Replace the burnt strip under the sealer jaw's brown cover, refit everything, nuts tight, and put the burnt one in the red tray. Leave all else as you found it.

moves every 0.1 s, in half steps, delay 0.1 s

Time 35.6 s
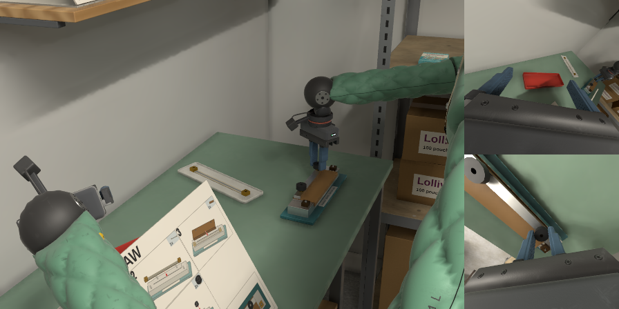C525 R557680607500600500445500584027e681605596 L431619455480538590593478530110e521622310

R500496497500430500500
R500496497501402502500e482450542
R500496497501390502500
R502496499500382500500
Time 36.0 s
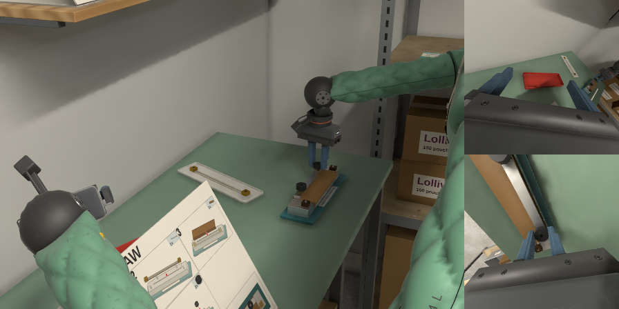C525 R557680607500600500411500545027e680595604 L431618455480538590593478530110e521621310

R502496499502380499500
R502496499503378500500
R500496497501378502500
R500496497500380500500
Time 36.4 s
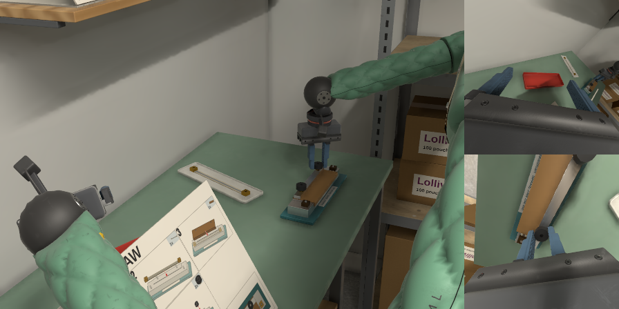C525 R557680607500600500408500461027e677586610 L431619455480538590593478530110e521621310

R502496499500380500500
R500496497500380500500
R502496499501380502500
R500496497501382502500
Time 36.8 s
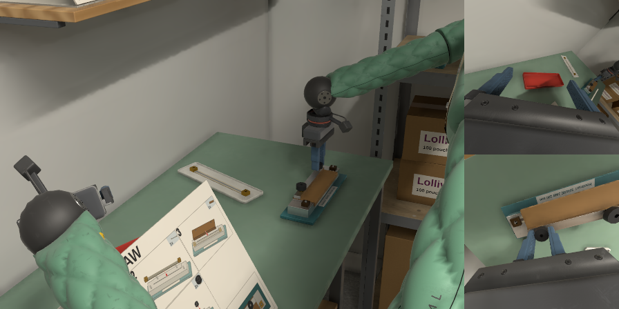C525 R557680607500600500470500405027e675580614 L431619455480538590593478530110e521621310

R502496499502384499500
R502496499500384500500
R502496499500386500500
R502496499503384500500
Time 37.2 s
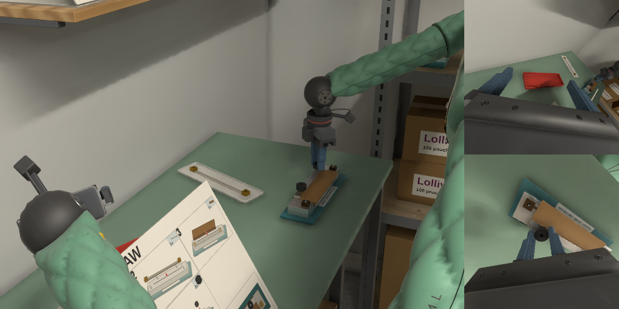C525 R557680607500600500550500414027e673575616 L431619455480538590593478530110e521621310

R502496499503386500500
R502496499500384500500
R502496499500388500500
R502494499501386502500
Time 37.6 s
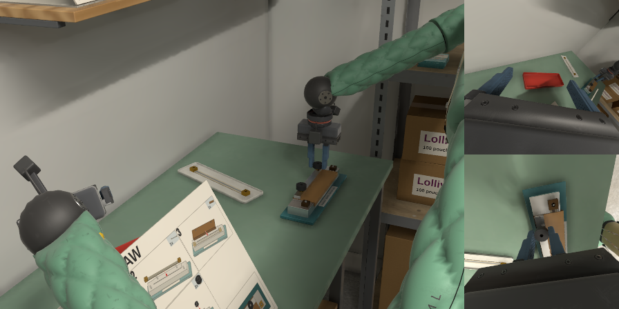C525 R557680607500600499598500478027e671572618 L431619455480538590593478530110e521621310

R502494499501386502500
R500494500501386502500
R499492498501384502500
R500494497503398500500
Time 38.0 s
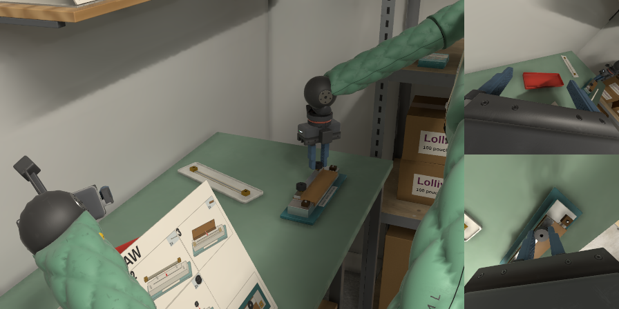C525 R557679607500600500582500557027e670569619 L431619455480538590593478530110e521621310

R502494499503424500500
R502496499500454500500
R500494497500478500500
R500496497
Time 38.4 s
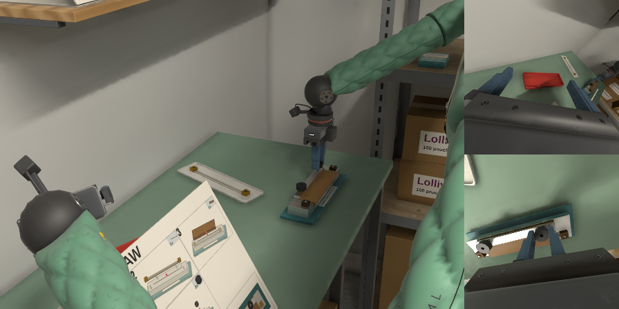C525 R557679607500600500546500589027e670568620 L431619455480538590593478530110e521621310

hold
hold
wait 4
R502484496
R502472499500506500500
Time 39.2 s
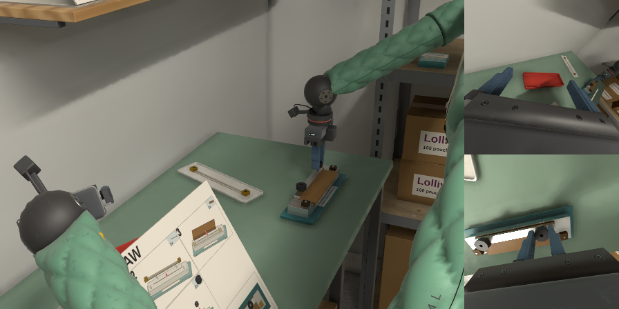C525 R557678607500600500545500589027e670568620 L431619455480538590593478530110e521621310

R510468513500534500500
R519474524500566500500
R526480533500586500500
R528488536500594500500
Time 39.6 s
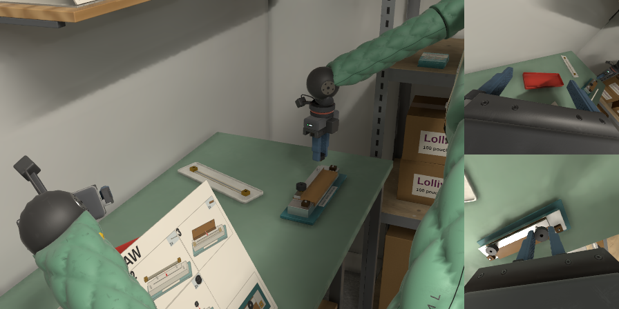C525 R560673612500600500576500565027e673563621 L431619455480538590593478530110e521621310

R530492538500600500500
R527494537500598500500
R527496537500600500500
R528498536500598500500
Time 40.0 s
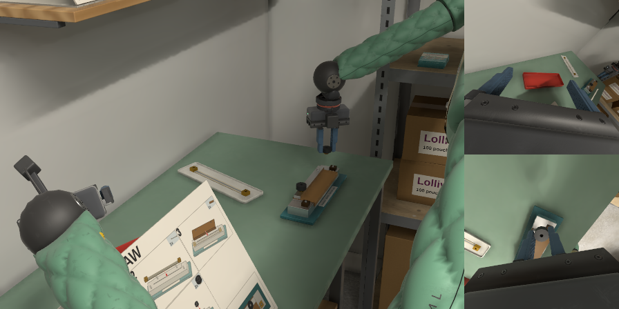C525 R565673620500600500600500499027e677558621 L431619455480538590593478530110e521621310

R530498538500600500500
R528500536500598500500
R528506536500598500500
R528512539500600500500
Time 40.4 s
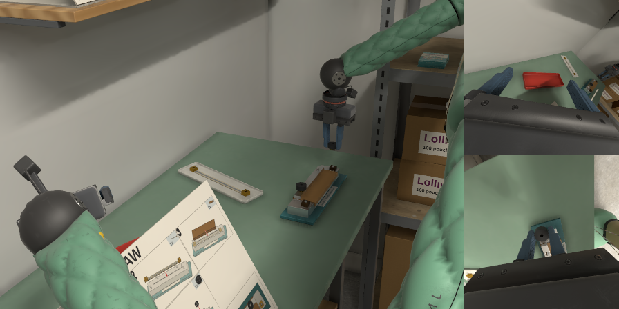C525 R571674628500600500575500433027e680554620 L431619455480538590593478530110e521621310

R528524539500600500500
R527538535502594499500
R521556527500576500500
R515570519500554500500
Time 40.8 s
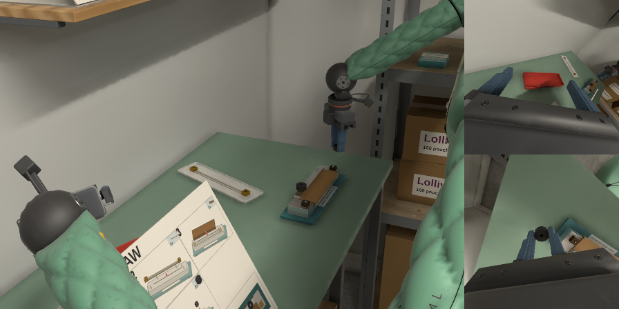C525 R576682636500600500518500402027e681557620 L431619455480538590593478530110e521621310

R507566509501528502500e484552492
R504546499
R500522497
R500504497502500499515
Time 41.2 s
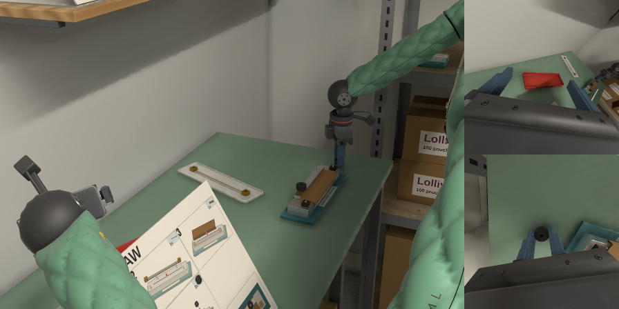C525 R577693637499600500506500400027e679564618 L431619456480538590593478530110e521621310

hold
hold
hold
hold
hold
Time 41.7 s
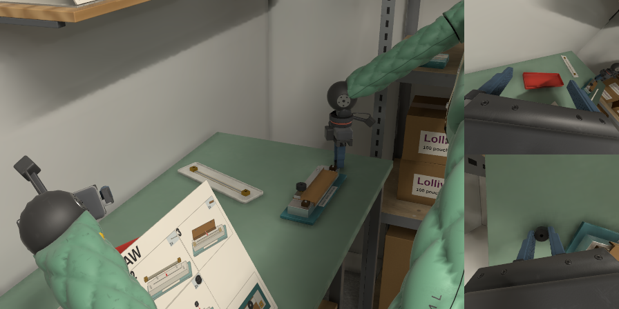C525 R577693637500600500506500400027e679564618 L431619455480538590593478530110e521622310

hold
hold
R502496496
hold
hold
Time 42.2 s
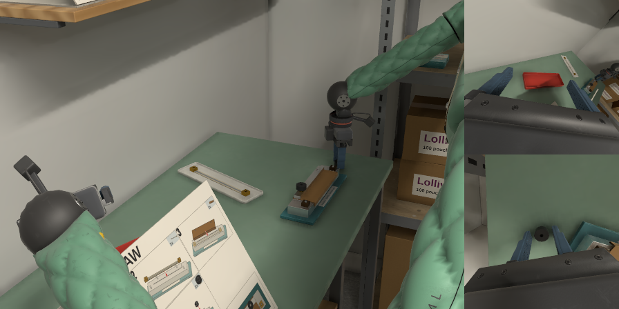C525 R577693637500600500506500400042e679564618 L431619455480538590593478530110e521622310

hold
R500476497
R499452496500504500500
R492428486500516500500
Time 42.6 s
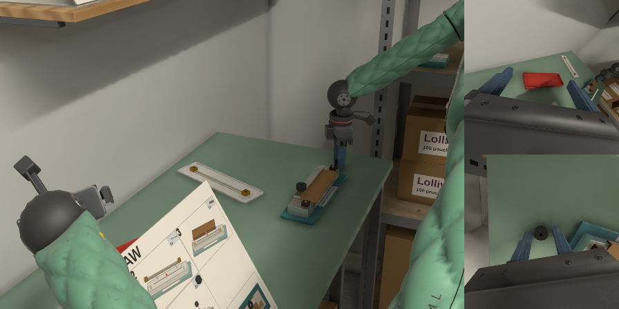C525 R577689637500600500505500400042e679561619 L431619456480538590593478530110e521621310

R482420468498534501500
R470426445500558500500
R459444425500578500500
R452462416500590500500
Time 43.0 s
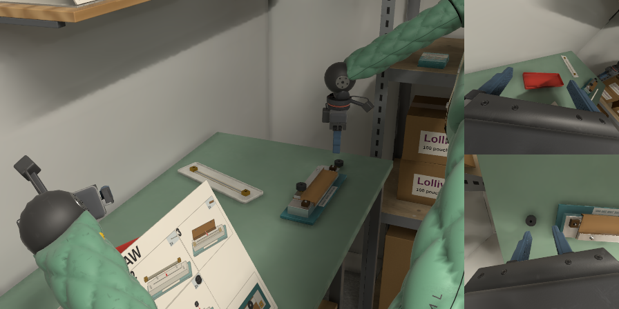C525 R571675627500600500467500406042e680556620 L431619455480538590593478530110e521622310

R452474416498594501500
R448482411498598501500
R450488414500598500500
R451492411500598500500
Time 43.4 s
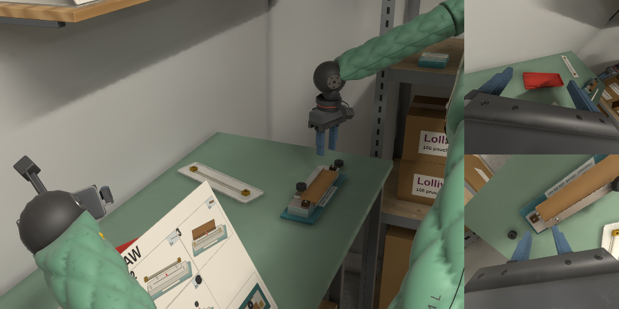C525 R561671610500600500415500447042e677567618 L431619455480538590593478530110e521622310

R450494410500596500500
R448496411498596501500
R449498416498594501500e458592472
R452498416500594500500
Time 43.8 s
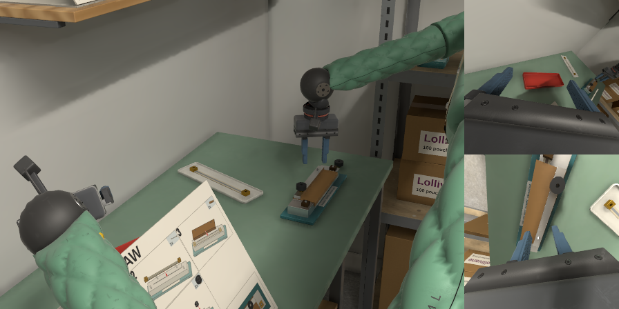C525 R550671592500600500401500513042e671584613 L431619455480538590593478530110e521622310

R455496423500588500500
R466496438500568500500
R476498453500548500500
R487498474500528500500
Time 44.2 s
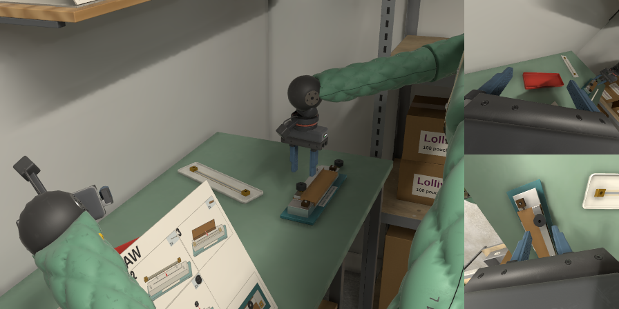C525 R542671579500600500420500560042e664599607 L431619455480538590593478530110e521622310

hold
hold
hold
hold
hold
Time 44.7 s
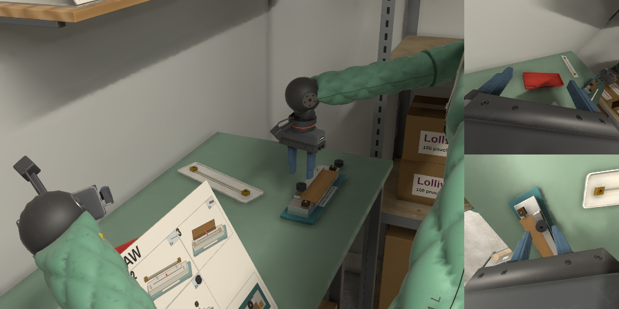C525 R541671578500600500423500563042e664600606 L431619455480538590593478530110e521622310

hold
R503498500
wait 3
R502508499
R502522499
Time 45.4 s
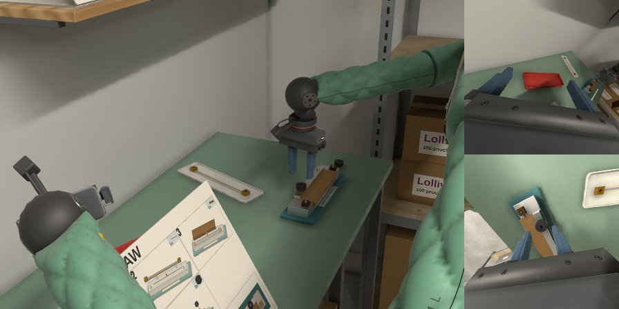C525 R542672579500600500423500563042e664600606 L431619455480538590593478530110e521622310

R500532497
R500534497
R500530497500498500500
R502522499
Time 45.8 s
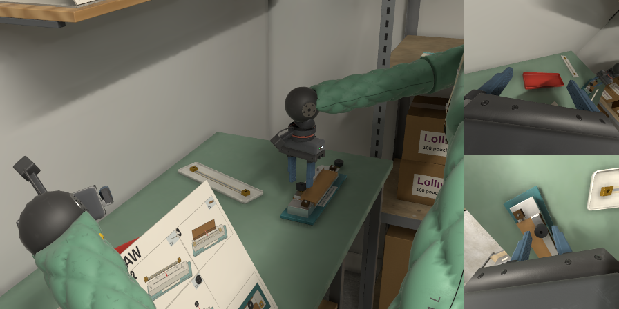C525 R541679578500600500422500563042e663604604 L431619455480538590593478530110e521622310

R502510499
hold
hold
R503496498501500502478
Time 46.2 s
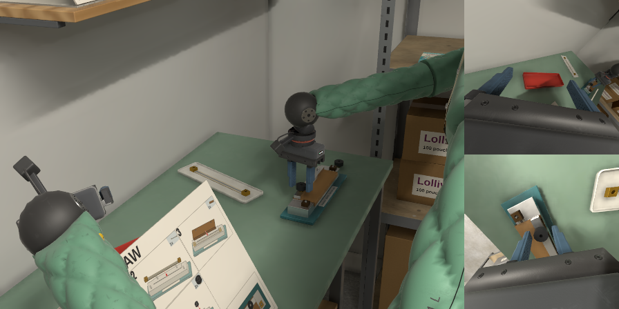C525 R541681578500600500422500563042e663604603 L431619455480538590593478530110e521622310

hold
R502498499500500500500
hold
hold
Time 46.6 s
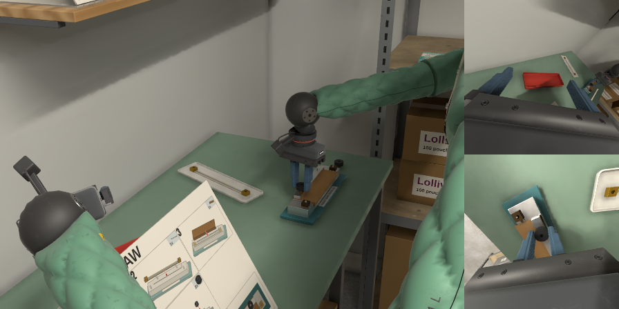C525 R542680578500600500422500563026e664604603 L431619455480538590593478530110e521622310

hold
R500498500500500500492
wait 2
R500498500500466500500e486488511
R500498500500430500500
R500498500500402500500
R500498500500388500500
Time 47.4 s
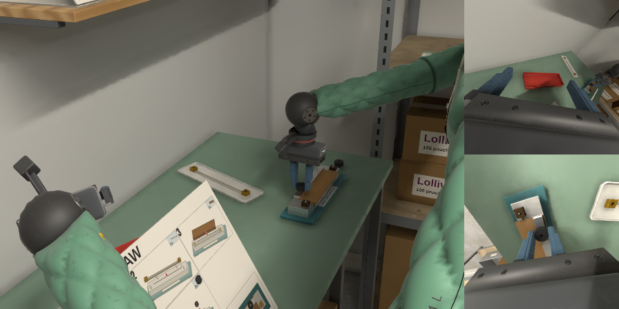C525 R542680578500600500406500535026e662599607 L431619455480538590593478530110e521621310

R500498500500380500500
R500498500500376500500
R500498500501378502500e476468524
R500498500501378502500
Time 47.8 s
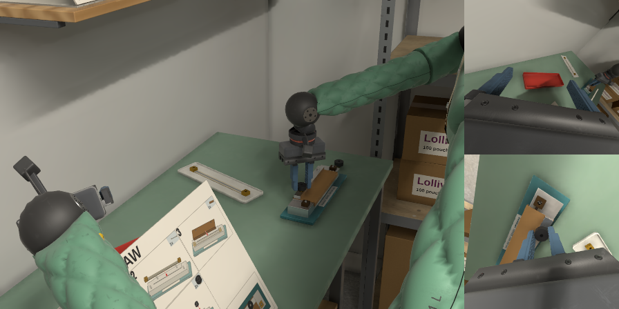C525 R542680578500600500412500453026e659592612 L431619455480538590593478530110e521622310

R500498500501378502500
R500498500501378502500
R500498500501380502500
R500498500501378502500
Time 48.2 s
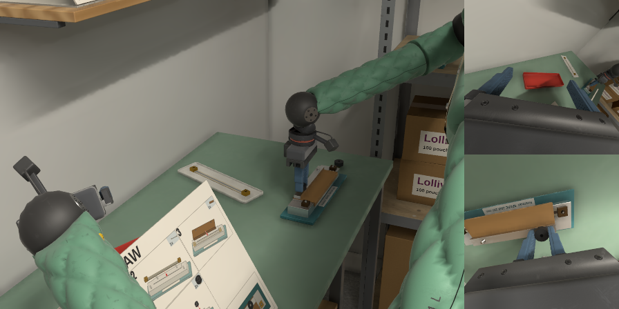C525 R542680578500600500479500402026e656586616 L431619455480538590593478530110e521622310

R500498500501380502500
R500498500501380502500
R500498500501378502500e477478513
R499498498501378502500
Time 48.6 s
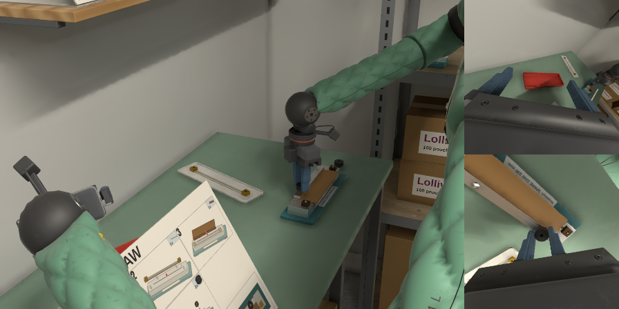C525 R542680578500600500560500420026e653582619 L431619455480538590593478530110e521621310

R499498498501380502500
R499498498501384502500
R500498500501384502500
R500498500501384502500
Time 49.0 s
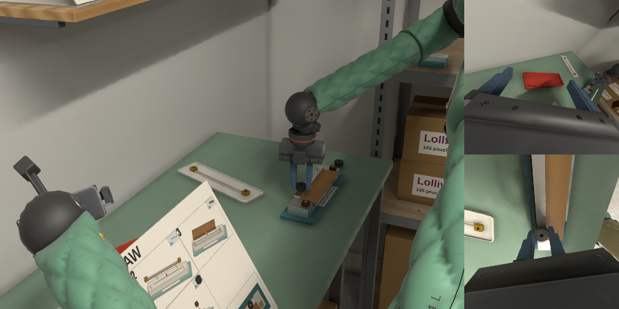C525 R542680578500600500600500492026e651578621 L431619455480538590593478530110e521621310

R500498500501386502500
R500498500501384502500
R500498500501386502500
R500496500500386500500
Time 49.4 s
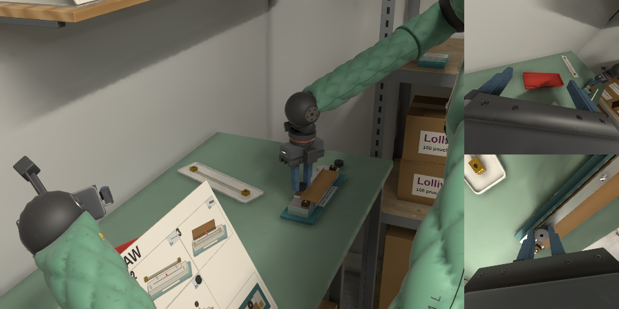C525 R542680578500600500573500568026e648574622 L431619455480538590593478530110e521621310

R500498500500400500500
R500498500500428500510e485488507
R500498500498458501509
R500498500498482501500
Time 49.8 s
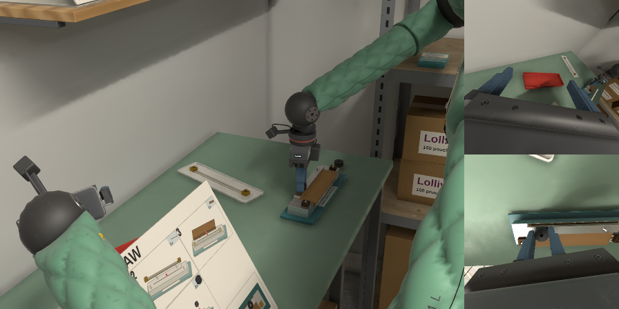C525 R542680578500600500520500598026e647572623 L431619455480538590593478530110e521621310

hold
hold
hold
R502496496
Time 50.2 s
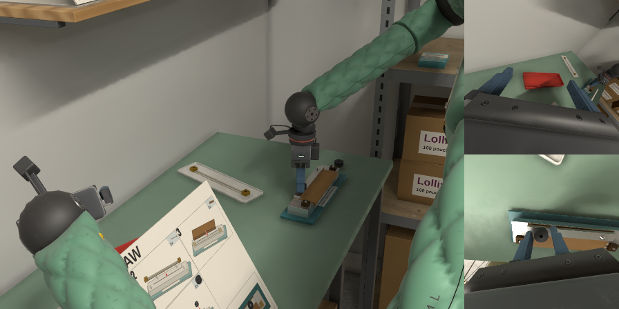C525 R541680579500600500515501599035e647571623 L431619455480538590593478530110e521621310

hold
R502496496
R501496494
hold
hold
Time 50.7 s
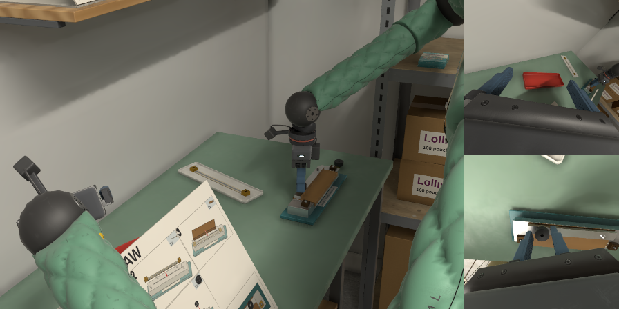C525 R541680578500600499515501599035e647572623 L431619455480538590593478530110e521621310

hold
R502498499502534499500
R502498499502570499500
R503498498500594500500
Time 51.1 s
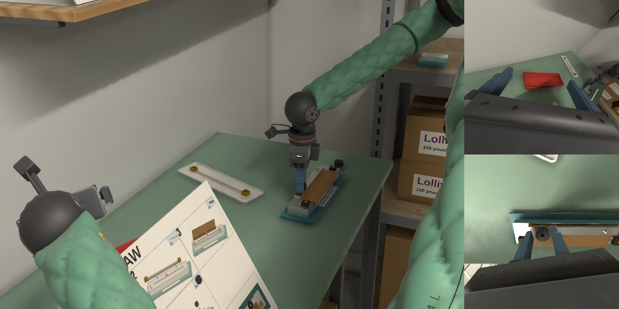C525 R541680578500600500531500595035e647572623 L431619455480538590593478530110e521621310

R502496499501606502500
R502498499501612502500
R502498499500616500500
R502498499500614500500
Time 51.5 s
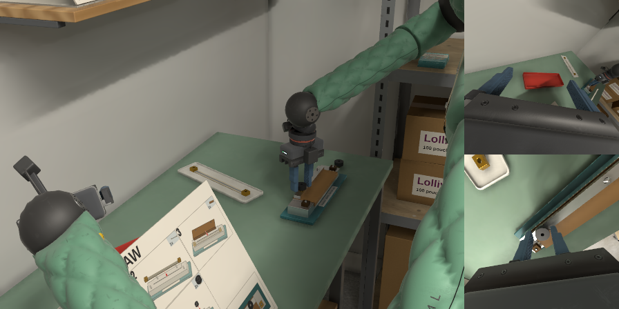C525 R542680578500600500592500538035e650576621 L431619455480538590593478530110e521621310

R502498499500616500500e499518493
R502498499500618500500
R500496500500618500500
R503498498500620500500
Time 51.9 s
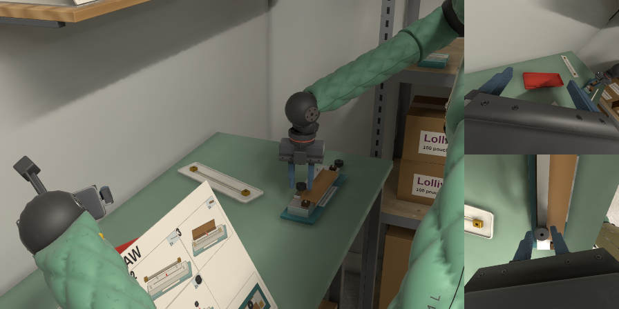C525 R541680578500600500590500456035e652580620 L431619455480538590593478530110e521621310

R502498499500618500500
R502498499500622500500
R502498499500622500500
R502498499500622500500
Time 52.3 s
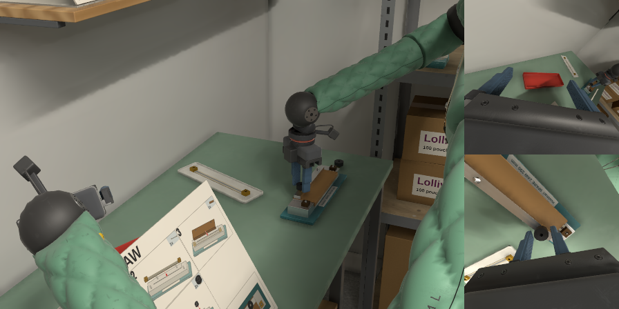C525 R542680578500600500526500403035e655584617 L431619455480538590593478530110e521621310

R502498499500622500500
R502498499500622500500e506528485
R502498499500622500500
R502496499500622500500
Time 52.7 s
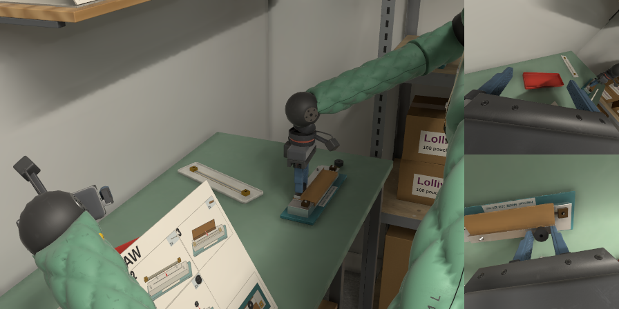C525 R542680578500600500442500418035e657589614 L431619455480538590593478530110e521621310

R502498499500618500500
R502498499500618500500
R502498499501618502500e506536478
R502498499502620499500
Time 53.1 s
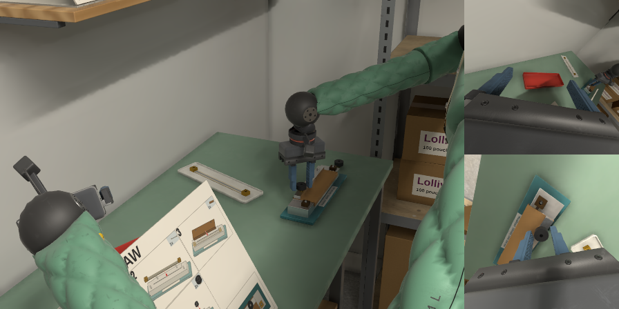C525 R542680578500600500400500491035e661596610 L431619455480538590593478530110e521621310

R502498499500618500500
R502498496500600500500
R502498499501574502487
R500498500501540502500
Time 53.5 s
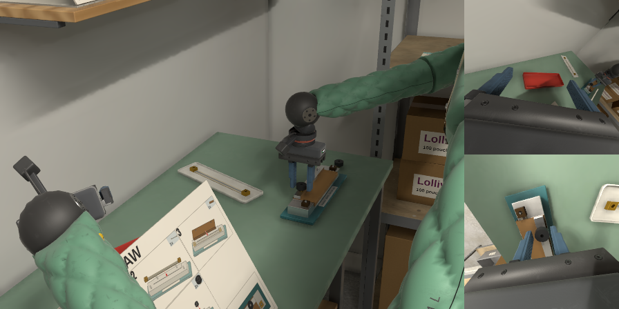C525 R542680578500600500418500557035e663603604 L431619455480538590593478530110e521622310

R502498499500516500500
hold
hold
R502498499500500500495
hold
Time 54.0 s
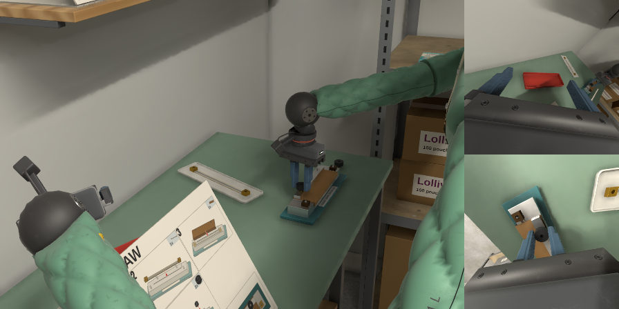C525 R542680578500600500422500563027e664604604 L431619455480538590593478530110e521622310

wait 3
R503498500
hold
hold
R501498502500466500500e486488511
R501498502502430499500
R501498502502402499500
R501498502500388500500
